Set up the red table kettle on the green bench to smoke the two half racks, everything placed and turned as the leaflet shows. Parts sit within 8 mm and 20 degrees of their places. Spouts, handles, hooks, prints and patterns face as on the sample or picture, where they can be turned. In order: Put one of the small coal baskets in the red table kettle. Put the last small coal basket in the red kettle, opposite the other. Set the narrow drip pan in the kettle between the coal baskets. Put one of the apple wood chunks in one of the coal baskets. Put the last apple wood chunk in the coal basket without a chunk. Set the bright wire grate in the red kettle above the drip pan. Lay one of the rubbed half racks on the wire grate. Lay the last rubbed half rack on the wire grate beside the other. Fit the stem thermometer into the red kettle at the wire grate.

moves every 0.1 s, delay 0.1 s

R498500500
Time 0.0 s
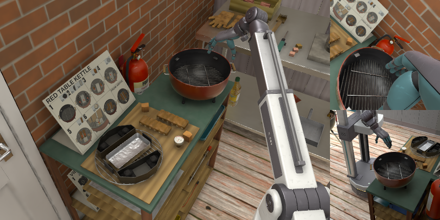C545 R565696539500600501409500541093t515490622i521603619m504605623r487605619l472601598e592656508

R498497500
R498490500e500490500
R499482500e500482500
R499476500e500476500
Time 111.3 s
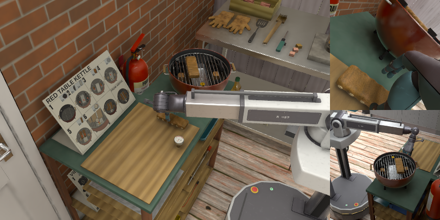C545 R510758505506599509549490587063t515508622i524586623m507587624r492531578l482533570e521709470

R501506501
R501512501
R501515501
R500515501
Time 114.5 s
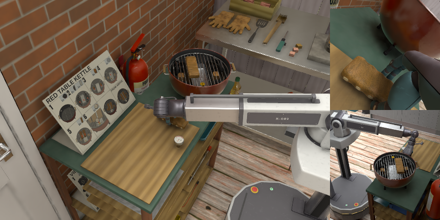C545 R511763505506599509549490587051t515513622i523579623m506578623r492529572l483531562e522713470

R500462501500489500500r500499496l501500496
R501461501500484500500r500499496
R501465501500482500500r500499496
R501468502500481500500r500500496l500501498
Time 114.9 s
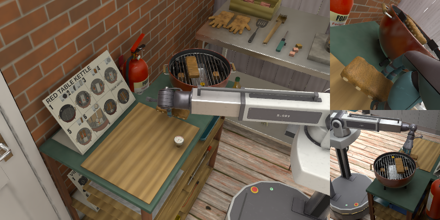C545 R511747505504599510530490595051t515513622i524579623m506578623r492528568l484530558e528700468

R501469503500481500500
R502469503500482500500
R502469503500482501500r500501497
R502469504500481501500
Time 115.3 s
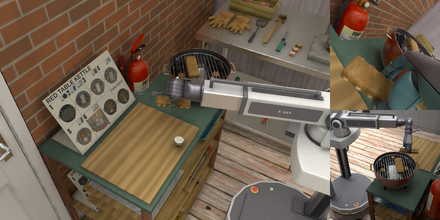C545 R511734505501599510503490599051t515513622i524579623m506578623r492528565l483531556e538689468

R504469506500481500500
R506470509500481500500
R507472510500482500500
R510473513500482500500
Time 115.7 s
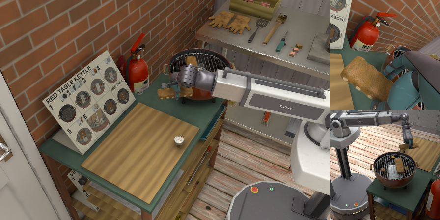C545 R514720509498599510472490595051t515513622i524579623m506578623r492529564l483531556e548679472

R512476516500481501500
R514480520500481501500
R516484522500482500500
R518488524500481500500
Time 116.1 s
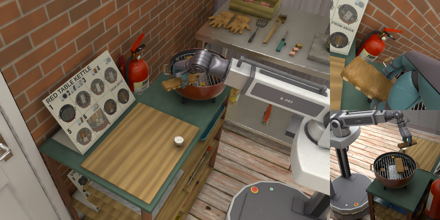C545 R519713516495599509449490586051t515513622i524579623m506578623r492529564l483531556e561672482

R519492525500481500500
R519495525500481500500
R519497525500481500500
R519499525500482500500
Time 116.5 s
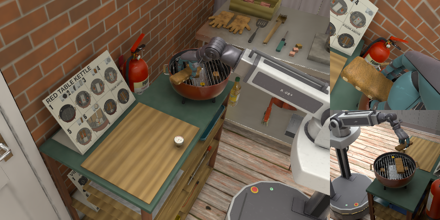C545 R527711526493599508427490568051t515513622i524579623m506578623r492529564l483531556e573670495

R519501526500482500500
R519502526500482500500
R519503526500481500500
R519503525500481500500
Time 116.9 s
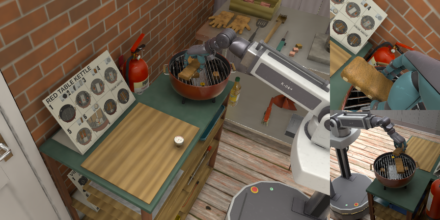C545 R535712538491599505410489543051t515513622i524579623m506578623r492529564l483531556e583671510

R519504525500481500500
R519505525500481500500
R518506525500481500500t499512498m501493499
R518507524500481500500
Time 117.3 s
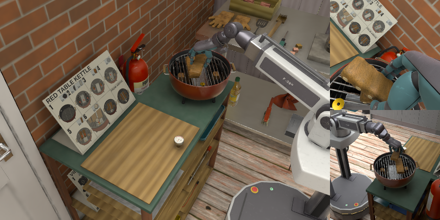C545 R542714547489599503403489520051t515513622i524579623m506578623r492529564l483531556e591672526

R519508525500482500500
R521510527500484500500
R521513527500487499500
R516514522500492499500
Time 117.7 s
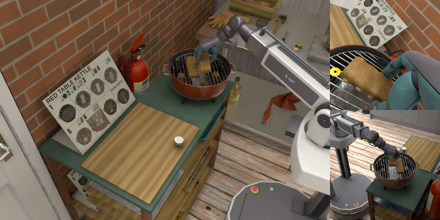C545 R551718559489599501401489496051t514513622i524579623m507579623r492529564l483531556e597676543

R509512514
R504508506
hold
Rt502512498m499492498
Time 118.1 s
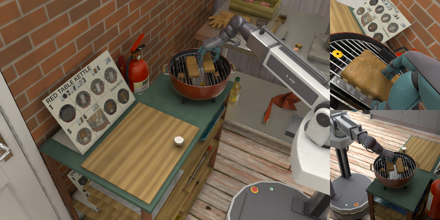C545 R554722562489599500401489493051t514513622i524579623m507579623r492529564l483531556e598679547

hold
hold
hold
hold
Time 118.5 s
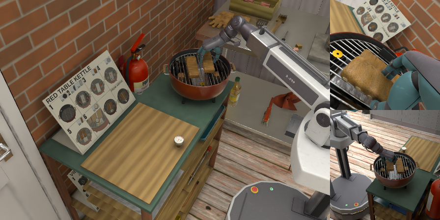C545 R553722562489599500401490493051t516513622i524579623m506578623r492529564l483531556e598679547

R499499500
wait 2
R498506500500498501500
R498512500501497501500
R498513501
R499512501
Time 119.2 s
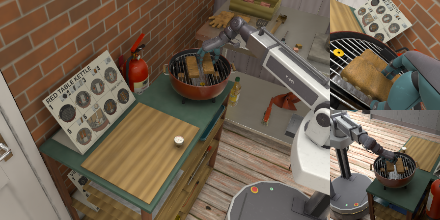C545 R553726562488599501401489491051t516513622i524579623m506578623r492529564l483531556e598682547

R499510500
R500509500t500509499i499496500m500494499
R500506500t500503500i500499500m500498500r500500499
Rt500499500i500501500m500501500r499500500
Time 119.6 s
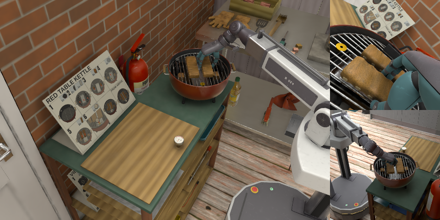C545 R553729562488599501401489491051t516513622i523579623m506578623r492529564l483531556e598685547

Rr499500500
Rt500499500m500501500r500500499
Rt500499500i500501500r500500499
Rt500498500m500501500
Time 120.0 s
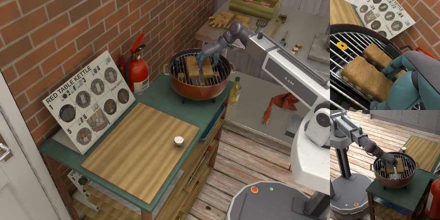C545 R553729562489599501401489491055t515511623i524581623m506580623r492529565l483531556e598685547

Ri500501500
hold
Rt500501500
hold
R499498500
R499490500
R498483498t500501500m500501500r500500503l500499503
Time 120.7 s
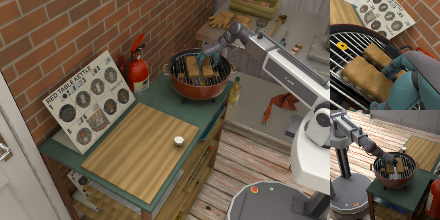C545 R553729562489599501401489491056t515510622i524582623m506581623r492529565l483531556e598684547

R492480484500498500500t500502500l500499505
R485482467500495499500r500500503l500500504
R480487454500490499500r500500503l499501508
R478491450500487499500r500500503l499501506
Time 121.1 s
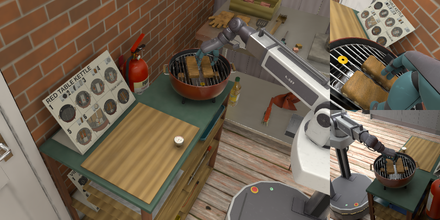C545 R549721552489599501402490486055t515512622i524582623m507582623r492529569l483531560e594678538

R477494449499486499500r499501503
R478496449500485498500r499501503l500501502
R478499448500485499500r500501503l500501502
R477501448500485499500r500501503l500501502
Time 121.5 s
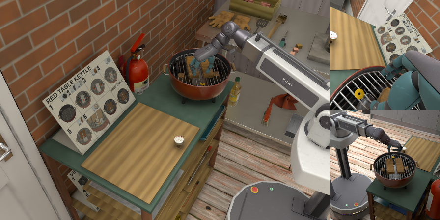C545 R541718530492600500407492465055t515512622i524582623m507582623r492530573l482532566e585675524

R477503448501485500500r500501503l500501502
R477504448501485501500r499501503l501500504
R479507449501485501500
R479510449501485501500r500501501l500500501
